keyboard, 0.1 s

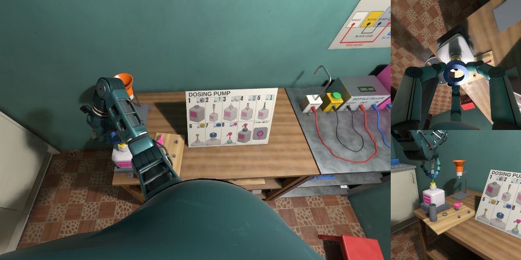R -317 640 367, 0 100 0, 86 0 51, 45, tips 0 -30 152, 27 16 151, -27 16 152. Base. Head 8 58. Camera 878, 0 85 53, 100 0 0

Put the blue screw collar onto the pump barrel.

> f7 q3 x15
